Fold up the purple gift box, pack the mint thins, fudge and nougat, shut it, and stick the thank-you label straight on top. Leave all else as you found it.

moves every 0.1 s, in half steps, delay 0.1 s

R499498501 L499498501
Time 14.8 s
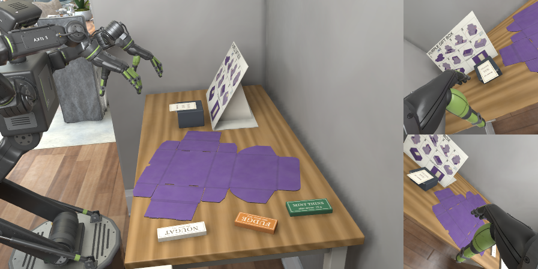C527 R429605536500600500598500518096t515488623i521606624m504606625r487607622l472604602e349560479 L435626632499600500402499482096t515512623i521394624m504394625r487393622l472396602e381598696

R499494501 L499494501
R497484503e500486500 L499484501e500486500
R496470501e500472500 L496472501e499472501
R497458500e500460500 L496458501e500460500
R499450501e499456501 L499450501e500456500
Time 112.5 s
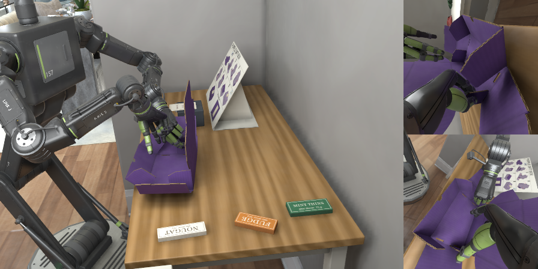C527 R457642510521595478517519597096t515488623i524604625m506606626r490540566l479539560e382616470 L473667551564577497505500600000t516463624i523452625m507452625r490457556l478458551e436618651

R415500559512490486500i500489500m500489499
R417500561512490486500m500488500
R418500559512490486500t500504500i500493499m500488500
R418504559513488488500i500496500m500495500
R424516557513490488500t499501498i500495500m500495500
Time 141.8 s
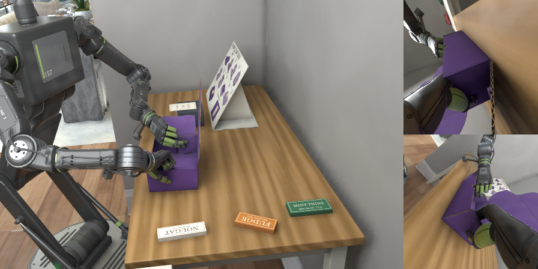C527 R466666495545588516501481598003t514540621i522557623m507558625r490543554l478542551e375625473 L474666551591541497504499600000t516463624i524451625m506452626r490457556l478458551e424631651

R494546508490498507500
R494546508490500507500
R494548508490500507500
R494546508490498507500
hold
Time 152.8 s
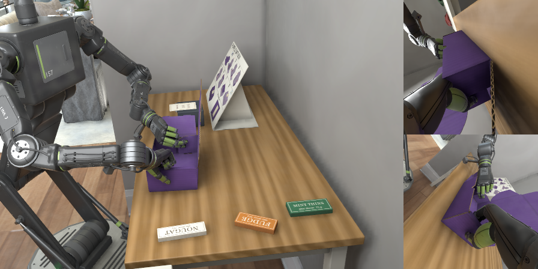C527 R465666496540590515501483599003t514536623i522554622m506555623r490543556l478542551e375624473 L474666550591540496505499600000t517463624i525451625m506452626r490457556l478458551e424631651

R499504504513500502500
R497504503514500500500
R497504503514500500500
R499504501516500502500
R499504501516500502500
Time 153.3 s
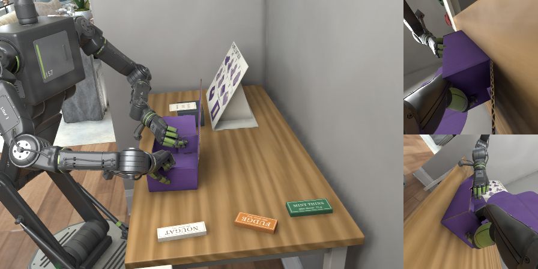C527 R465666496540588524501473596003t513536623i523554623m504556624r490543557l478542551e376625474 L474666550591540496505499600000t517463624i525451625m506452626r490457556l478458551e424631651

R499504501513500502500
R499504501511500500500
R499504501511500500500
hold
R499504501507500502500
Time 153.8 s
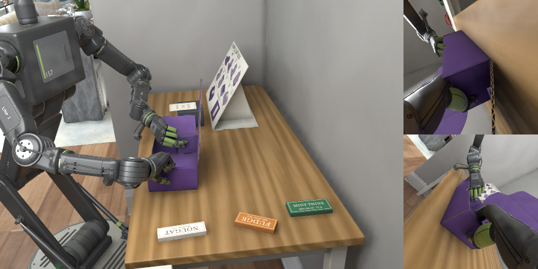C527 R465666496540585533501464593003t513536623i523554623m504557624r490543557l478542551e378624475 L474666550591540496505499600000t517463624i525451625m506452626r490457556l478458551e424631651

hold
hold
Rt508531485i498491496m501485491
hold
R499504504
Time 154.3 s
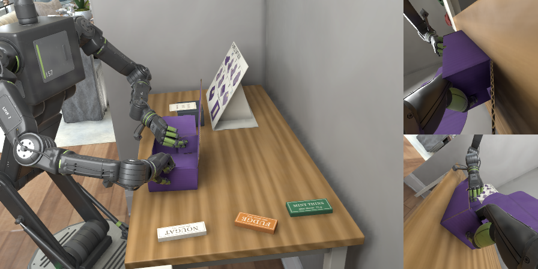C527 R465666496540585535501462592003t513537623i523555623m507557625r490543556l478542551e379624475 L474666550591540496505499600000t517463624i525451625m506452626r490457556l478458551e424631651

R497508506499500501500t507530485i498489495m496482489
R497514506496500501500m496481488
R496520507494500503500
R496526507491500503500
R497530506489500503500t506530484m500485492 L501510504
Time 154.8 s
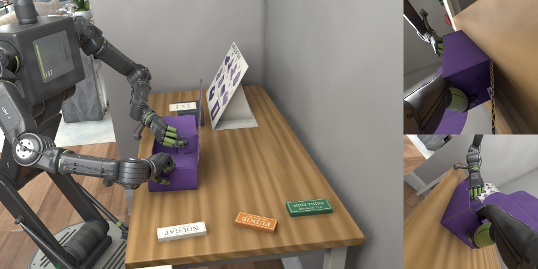C527 R465666496541585532501464593003t513538623i523556623m504558624r491543556l478542551e378624475 L474666550591540496505499600000t517463624i525451625m506452626r490457556l478458551e424631651

R497536508489500503500
R497540508489500503500 L501510504
R497542508487498504500
R496544510486498505500
R496544510484500507500
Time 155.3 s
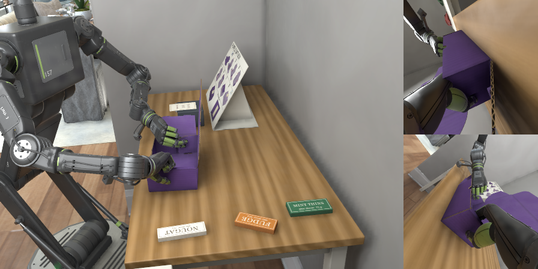C527 R465666495542587526501471596003t514540622i523557624m506559625r491543555l478542551e377625475 L474666551592540496504499600000t517463624i525451625m506452626r490457556l478458551e424631651

R496546510486500508500 L501512504
R496546510487498507500
hold
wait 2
R496548510490498507500
R496546510487498507500
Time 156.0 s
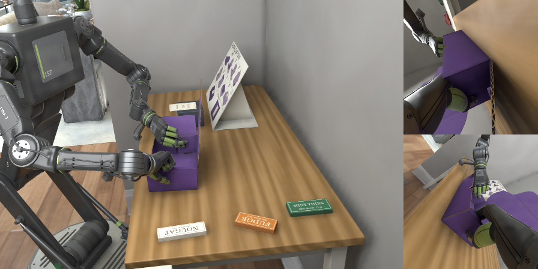C527 R465666495542588522501475597003t515540622i523557624m506559625r491542554l478542551e377625474 L474666551591540497504499600000t517463624i525451625m506452626r490457556l478458551e424631651

hold
R494548511487500507500
R494548511487500507500
R494548511487498507500
R494548511486498508500
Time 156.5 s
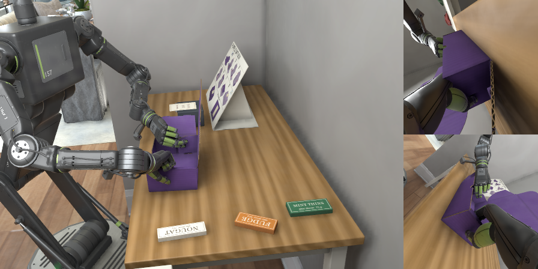C527 R465666495543588519502478598003t515540622i523557624m506559625r491542553l478542551e376625474 L474666551591540497504499600000t517463624i525451625m506452626r490457556l478458551e424631651

R494546511486498508500
hold
hold
hold
R494548511490498507500
R494548511489498505500
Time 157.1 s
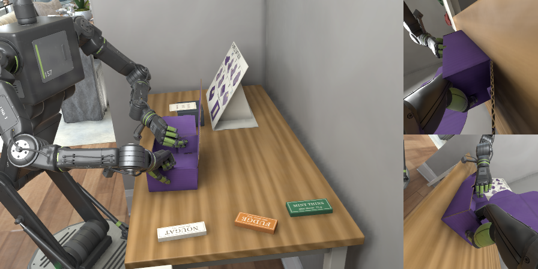C527 R466666495542589516502481598003t515540622i523557624m506559625r491542552l478542551e376624473 L474666551591540497504499600000t517463624i525451625m506452626r490457556l478458551e424631651

R494548511486498505500
hold
R494546511486498508500
R494546511486498508500
R494548511487498507500
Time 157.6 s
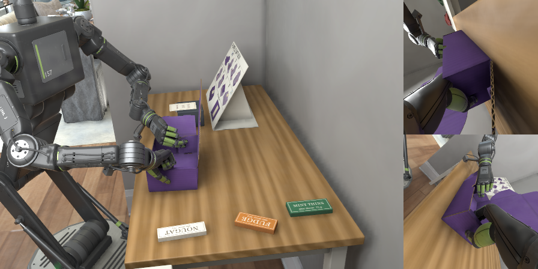C527 R466666495542590513502485599003t516540622i523558624m506559625r491542551l478542551e376624473 L474666551591540497504499600000t517463624i525451625m506452626r490457556l478458551e424631651

hold
hold
R493546510
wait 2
R493540513t502515494i499493498m500492496r499501502
R493532515t499500500i500499500m500499500r500500501
R493526515491498506500t500498500i500502500m500502500r500500501
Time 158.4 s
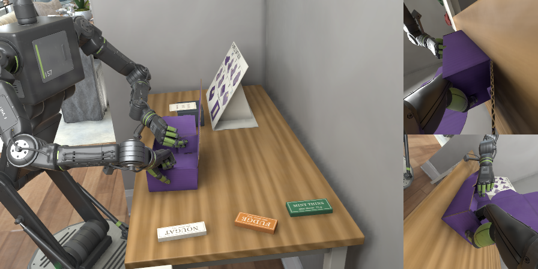C527 R466666496542590512502486599003t516539622i523557624m506559624r491542551l478542551e376624473 L474666551591540497504499600000t517463624i525451625m506452626r490457556l478458551e424631651

R493520515i500503500r500500501
R494510511494498503500
R496502510t502503499m500501500
Rt503504499i500501500m500501500r500499502l500499501
Rt503503500i500503501m500499500r499499515l501497508
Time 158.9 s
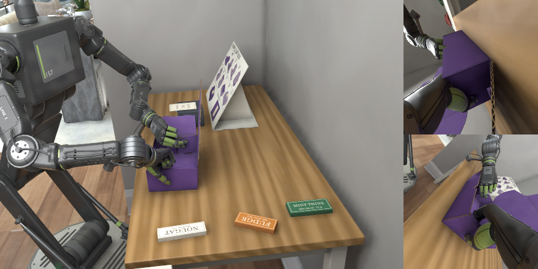C527 R465666498540591509501490600014t513531623i524560624m506561625r491542551l478542551e375625473 L474666550591540496504499600000t517463624i525451625m506452626r490457556l478458551e424631651

R497502506t503509498i499500500m500497499r499499512l501498507 L501510507
R497502506t503516496i499495499m500494498r499501507l501500503
Rt503521494i499493498m500493497r499501499l501501498
Rr500501498
Rt503516495i500499500m500497499r500501498l501501498
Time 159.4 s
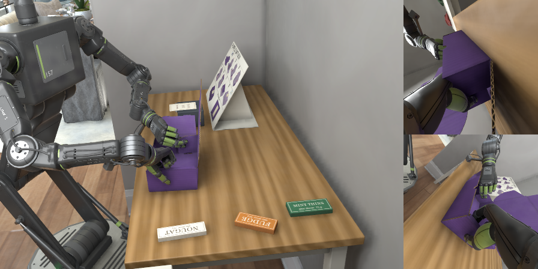C527 R465666498541591508501490600012t513531624i523558624m506558624r490541560l479540556e375625473 L474666550591540496505499600000t517463624i525451625m506452626r490457556l478458551e424631651

Rt503512497i500502501m500500501r500501498l500500498
Rt503519494i500499500m499498499l500500498
Rt505531487i499491497m499492496l500500498
Rt506536483i498488495m499488494r500500499l500501498
R497504508503500500500t507536482i498489495m499488494r500500499
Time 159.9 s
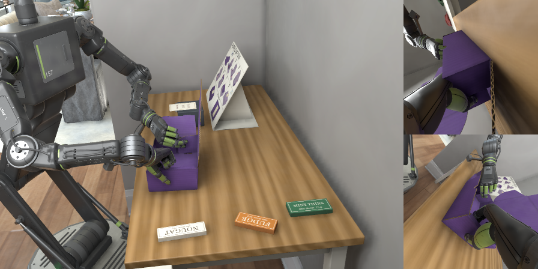C527 R465666497540591508501491600007t513533624i523556623m506556623r490543558l479540553e375625473 L474666550591540496505499600000t517463624i525451625m506452626r490457556l478458551e424631651

R497502508504500501500t507536482i499492497m500491496r500500498
R497502508507500502500m500491496l500501499
R498504507510498502500
R498504507511498500500m499490495
R497504506511500500500
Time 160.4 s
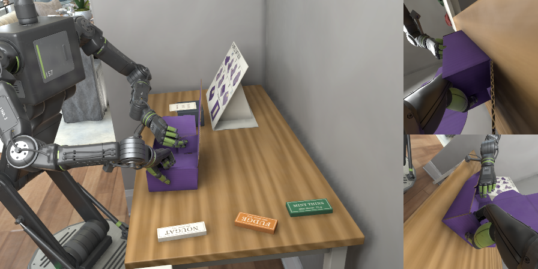C527 R465666497540591511501488599003t513535623i523553623m507554623r490544556l478542551e375625473 L474666550591540496505499600000t517463624i525451625m506452626r490457556l478458551e424631651

R497504506514500500500t506535482
R497504506516500502500
R497504506516500502500
R499506504516500502500
R499506504514500500500
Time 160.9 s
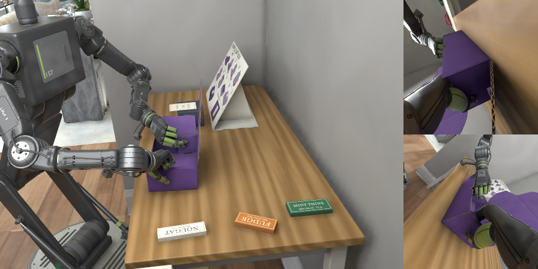C527 R465666497541589521501477597003t513535623i523553623m507555624r490544557l478542551e375625474 L474666551591540496505499600000t517463624i525451625m506452626r490457556l478458551e424631651

R499506504513500502500
R499506504513498502500
R499506504510500502500
R499506504508500503500
hold
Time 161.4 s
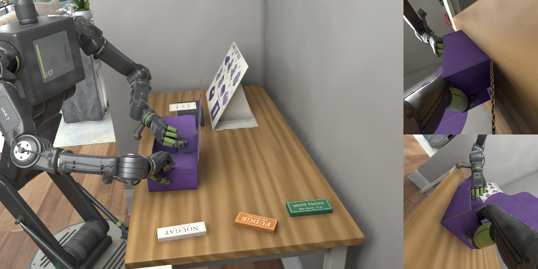C527 R465666496541586529501468595003t513536623i523554623m507555624r490544557l478542551e377625475 L474666551591540496505499600000t517463624i525451625m506452626r490457556l478458551e424631651

R497506506504500501500t507534483m498487493
hold
hold
R497508506
R498514507500500503500
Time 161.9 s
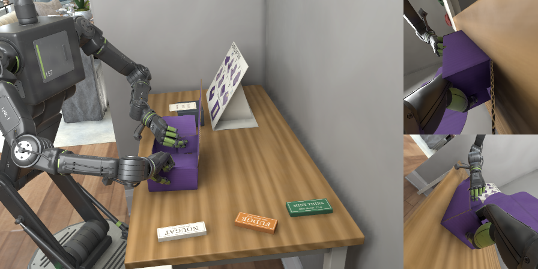C527 R465666496541586531501466594003t513536623i523554623m506556624r490544557l478542551e377625475 L474666551591540496505499600000t517463624i525451625m506452626r490457556l478458551e424631651

R498520507497500503500
R498524507494500503500 L501510504
R498530507491500503500i498490495m499486492
R497536508490500504500
R497538508490500504500
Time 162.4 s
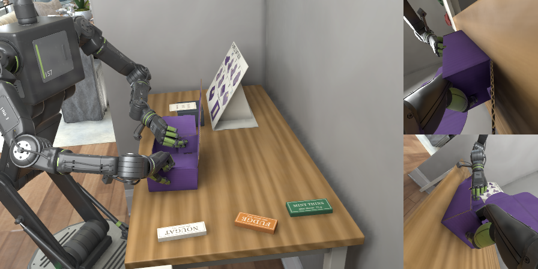C527 R465666496542587527500470596003t513537623i523554623m503556625r490544557l478542551e377625475 L474666551592540496504499600000t517463624i525451625m506452626r490457556l478458551e424631651

R497540508490500507500
R497542508490500507500
R497544508489500505500
R497546508489500505500
R496546510490498507500
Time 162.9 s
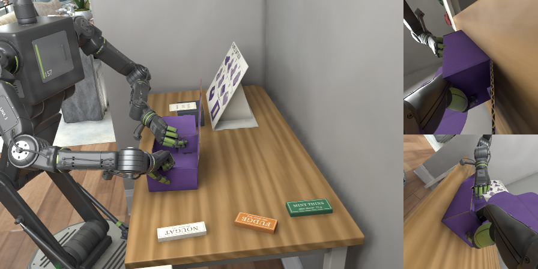C527 R465666496543588520501477597003t514537623i523555623m502556625r491544555l478542551e376625474 L474666551592540497504499600000t517463624i525451625m506452626r490457556l478458551e424631651

R496546507491498506500 L503512503
R496546507494500506500
L501512504
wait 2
R496546507496500507500
R496546507494500508500
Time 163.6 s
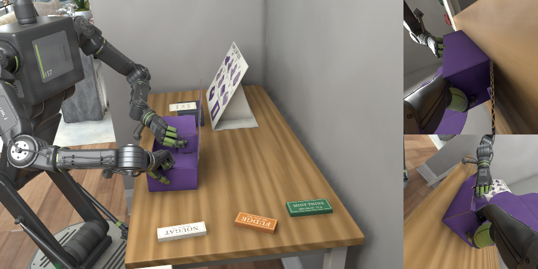C527 R465666496543589518501480598003t514537623i523555623m502556624r491544554l478542551e375625474 L474666551591540497504499600000t517463624i525451625m506452626r490457556l478458551e424631651

R497544508493500507500
R497546508491500506500
R496546507491500506500
R496546507493498507500
R496544507493498507500
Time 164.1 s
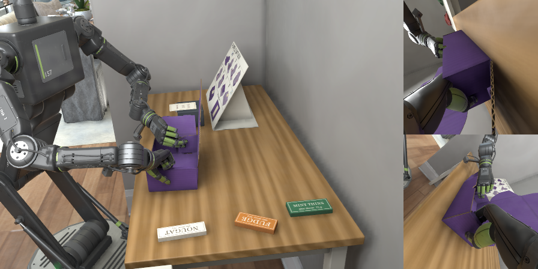C527 R465666496543589514501484599003t514537623i523554623m502556624r491543554l478542551e375625473 L474666551591540497504499600000t517463624i525451625m506452626r490457556l478458551e424631651

R497546508493500507500
R497546508493500507500
hold
hold
hold
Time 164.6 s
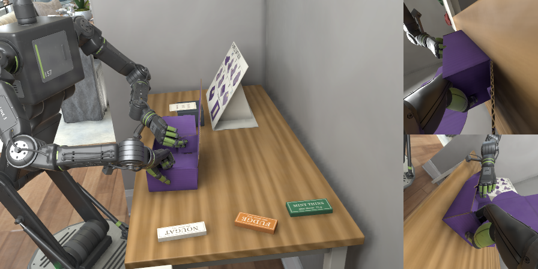C527 R465666496543590511500488599003t514537623i523554623m501555624r490543553l478542551e375625473 L474666551591540497504499600000t517463624i525451625m506452626r490457556l478458551e424631651

hold
R496544507496500507500
R496544507494500508500
R496544507493500507500
R496546507493500507500
R497546506493500507500
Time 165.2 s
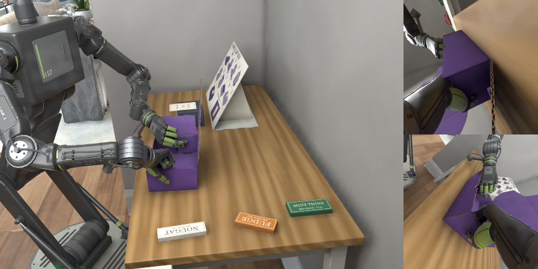C527 R465666497543590508501491600003t513536623i523554623m501555623r490543553l478542551e375625473 L474666551591540497504499600000t517463624i525451625m506452626r490457556l478458551e424631651

R497544506
R497544506
hold
R497546506
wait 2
R497536506500500508500t503519493i499494498m503492497r500500501
R498526507503500509500t500502500i500499500m500499500
R498520507506500509500t500498500i500502500m499502500r500500501
